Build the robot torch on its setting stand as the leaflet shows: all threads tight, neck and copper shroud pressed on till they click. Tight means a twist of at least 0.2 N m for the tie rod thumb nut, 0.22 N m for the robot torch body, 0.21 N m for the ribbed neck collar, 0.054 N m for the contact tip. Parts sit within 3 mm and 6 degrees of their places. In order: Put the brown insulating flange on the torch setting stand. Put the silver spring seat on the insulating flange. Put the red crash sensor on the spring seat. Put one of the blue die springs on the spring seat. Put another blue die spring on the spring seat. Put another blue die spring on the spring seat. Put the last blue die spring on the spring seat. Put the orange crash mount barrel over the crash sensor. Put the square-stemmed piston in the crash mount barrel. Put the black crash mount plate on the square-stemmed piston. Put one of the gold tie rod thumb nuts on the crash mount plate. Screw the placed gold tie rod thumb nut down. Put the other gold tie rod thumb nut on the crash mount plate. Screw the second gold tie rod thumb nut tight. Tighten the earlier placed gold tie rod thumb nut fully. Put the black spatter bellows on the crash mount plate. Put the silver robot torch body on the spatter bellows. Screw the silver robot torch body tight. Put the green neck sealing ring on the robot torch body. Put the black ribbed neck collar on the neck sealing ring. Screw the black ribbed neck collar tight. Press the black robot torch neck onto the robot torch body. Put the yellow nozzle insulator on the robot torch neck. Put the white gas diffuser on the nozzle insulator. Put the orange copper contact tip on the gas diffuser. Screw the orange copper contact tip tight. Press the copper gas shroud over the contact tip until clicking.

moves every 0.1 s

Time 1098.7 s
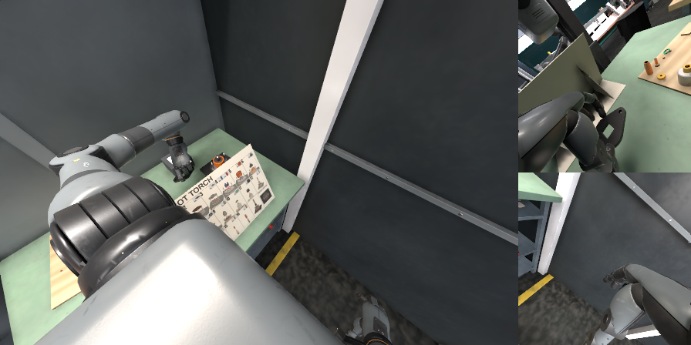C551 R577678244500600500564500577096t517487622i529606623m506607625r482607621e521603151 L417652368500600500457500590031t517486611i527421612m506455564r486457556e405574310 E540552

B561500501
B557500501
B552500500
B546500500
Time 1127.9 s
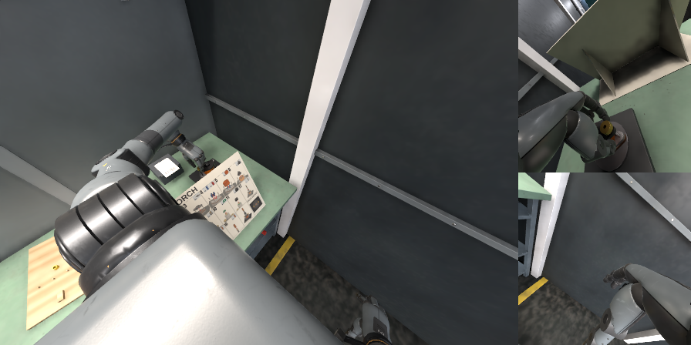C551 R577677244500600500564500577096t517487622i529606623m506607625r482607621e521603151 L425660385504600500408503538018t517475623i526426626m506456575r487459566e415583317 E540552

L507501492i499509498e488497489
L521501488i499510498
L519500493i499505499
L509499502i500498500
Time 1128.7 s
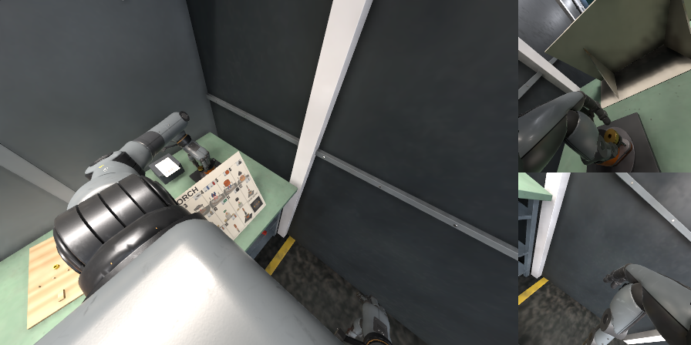C551 R577677244500600500564500577096t517487622i529606623m506607625r482607621e521603151 L433660384503600500408503538021t516482624i525432625m506456575r487459566e413583314 E540552

L494500508t500490499
L480500512t502489499
L483499506t501495499
L492500497t500501500
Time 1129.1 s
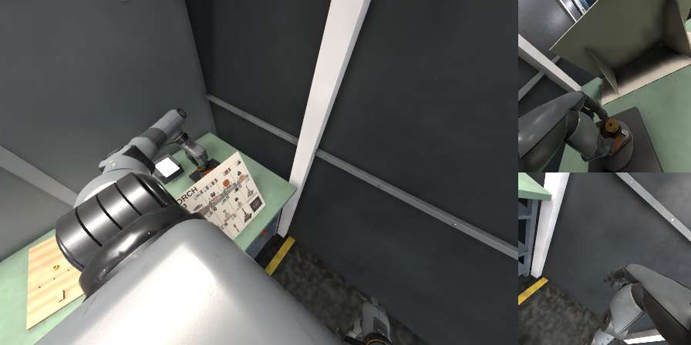C551 R577677244500600500564500577096t517487622i529606623m506607625r482607621e521603151 L428660388504600500408504538013t517472623i526429625m506456575r487459566e417583319 E540552

L493500493t500504500
L492500492i500504499
R499500500 L490500494i499506499
L492500496i499508499
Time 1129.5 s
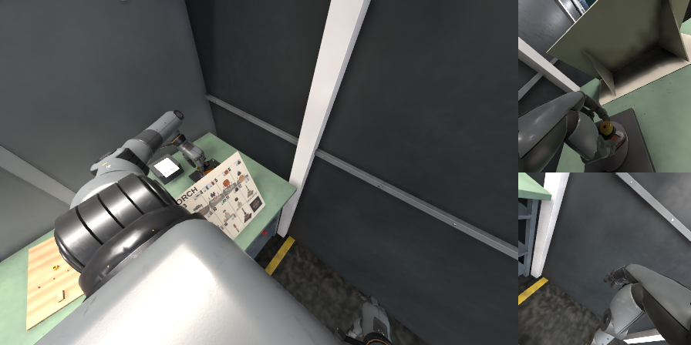C551 R577678244500600500564500577096t517487622i529606623m506607625r482607621e521603151 L425660385504600500408503538018t517476623i526426626m506456575r487459566e415583317 E540552

L506500492i499509498
L520500488i499510498
R500499499 L519500493
L509499502i500498501
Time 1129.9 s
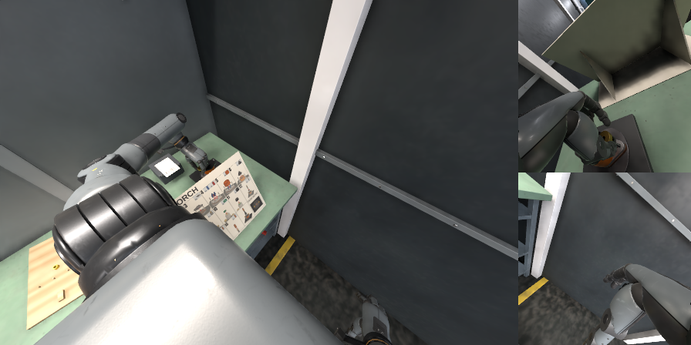C551 R577677244500600500564500577096t517487622i529606623m506607625r482607621e521603151 L431660382503600500408503538016t517479623i525436624m506456575r487459566e411583312 E540552

L507500507i500496501
L509500508t500495500
L511500505t499494500
L508500503t499492500
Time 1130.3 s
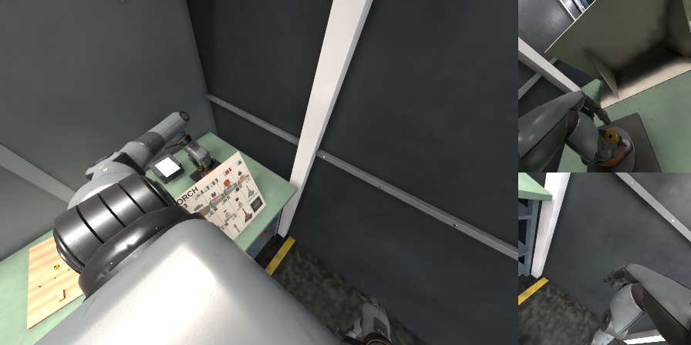C551 R577677244500600500564500577096t517487622i529606623m506607625r482607621e521603151 L433660384503600500408503538022t517482624i525432625m506456575r487459566e413584314 E540552

L494500508t500489499
L480500513t501488499
L483500506t501494499
L491500496t500502500
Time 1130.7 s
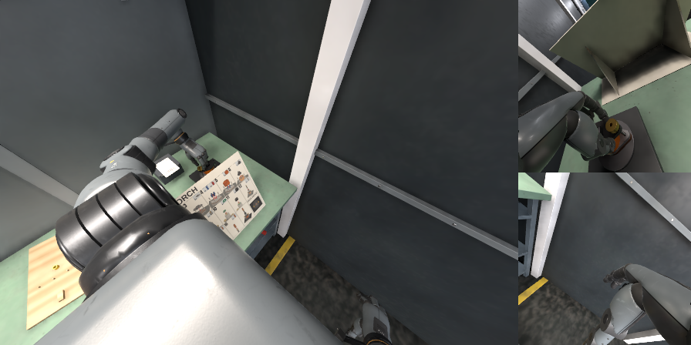C551 R577677244500600500564500577096t517487622i529606623m506607625r482607621e521603151 L428660388504600500408504538012t517471623i526429625m506456575r487459566e418583319 E540552

R499500500 L493500493t500504500
L492500492i500504499
L490500494i499506499
L492500496i499507499
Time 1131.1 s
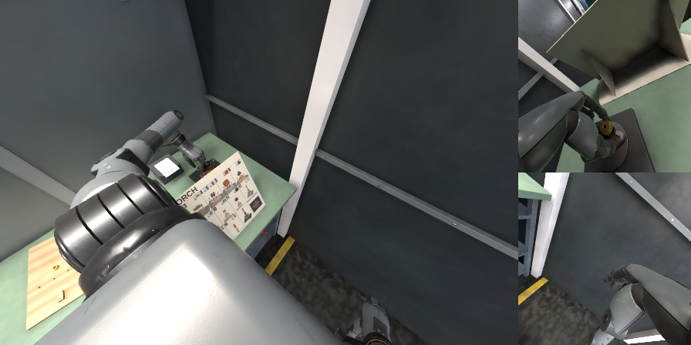C551 R577677244500600500564500577096t517487622i529606623m506607625r482607621e521603151 L425660385504600500408503538018t517475623i526426626m506456575r487459566e415583317 E540552

R500500501 L506500493i499509499e489497489
L520501488i499510498e484499483
L519500493i499505499e492500490
L509499502i500498500
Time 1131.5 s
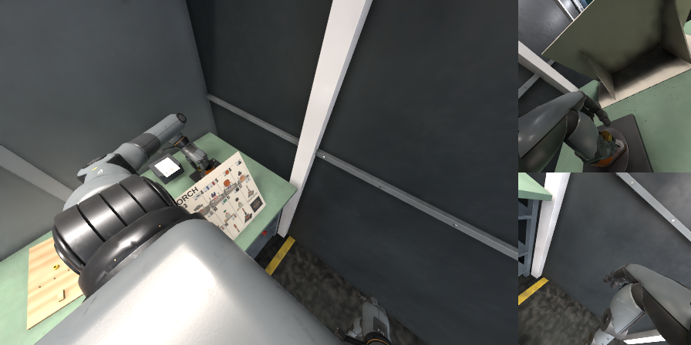C551 R577677244500600500564500577096t517487622i529606623m506607625r482607621e521603151 L431660382503600500408502538016t517479624i525436624m506456575r487459566e411583312 E540552

L507499507
R501500500 L509500507t499495500i500497501
L511500505t499494499
L508500504t499492499
